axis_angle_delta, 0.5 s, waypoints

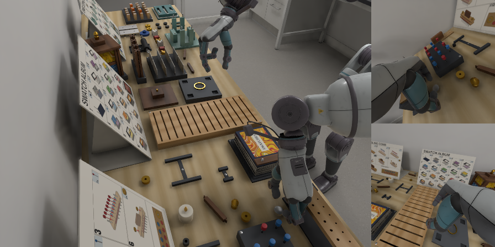R 776 -104 173, 8 42 -91, 98 -18 0, 27, tips 21 25 153, 22 91 155, 9 54 93. L 862 380 28, 1 0 -100, -24 -97 0, 20, tips 24 -30 133, 26 -86 135, 9 -54 92. Base. Camera 1245 590 650, -33 -66 -67, -89 45 -1

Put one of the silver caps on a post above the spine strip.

right position: 0.0 0.0 0.0; gripper: 2.7; thumb: 0.0 0.0 0.0; index: 0.0 -0.1 0.0; middle: 0.0 0.0 0.0
left position: 0.2 0.2 -2.8; rotation: 0.21 0.96 0.20 0.2; gripper: 2.0; thumb: 0.0 0.0 0.0; index: 0.0 0.0 0.0; middle: 0.0 0.0 0.0
base: 0.0 0.0 0.0
